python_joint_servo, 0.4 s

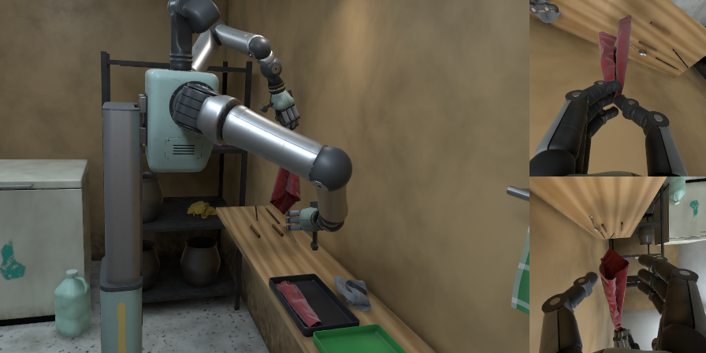R joints 72 44 -115 100 2 26 -34, 468 16 204, 0 94 -34, -100 -1 0, 59, tips 0 -39 145, 23 38 146, 0 38 146, -23 38 147. L joints 148 40 -121 131 -76 15 102, 477 229 491, 39 14 -91, -34 94 0, 0, tips 0 4 142, 23 -5 145, 0 -11 147, -23 -5 145. Torso joints 930. Base. Camera -110 -1334 691, 30 93 -23, 95 -29 6
right.servo_j([1.250, 0.773, -2.010, 1.744, 0.027, 0.450, -0.597])
right.gripper.move(0.059)
right.move_thumb(0.000, -0.039, 0.145)
right.move_index(0.023, 0.038, 0.146)
right.move_middle(0.000, 0.038, 0.146)
right.move_ring(-0.023, 0.038, 0.147)
left.servo_j([2.591, 0.705, -2.108, 2.287, -1.330, 0.259, 1.788])
left.gripper.move(0.000)
left.move_thumb(0.000, 0.004, 0.142)
left.move_index(0.023, -0.005, 0.145)
left.move_middle(0.000, -0.011, 0.147)
left.move_ring(-0.023, -0.005, 0.145)
torso.move(0.930)
base.move(0.000, 0.000, 0.000)

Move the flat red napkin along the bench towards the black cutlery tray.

right.servo_j([1.250, 0.772, -2.010, 1.744, 0.027, 0.449, -0.597])
right.gripper.move(0.060)
right.move_thumb(0.000, -0.040, 0.145)
right.move_middle(0.000, 0.038, 0.147)
left.servo_j([2.613, 0.585, -2.160, 2.248, -1.332, 0.307, 2.039])
left.move_thumb(0.000, 0.001, 0.140)
left.move_middle(0.000, -0.005, 0.145)
left.move_ring(-0.023, -0.004, 0.145)
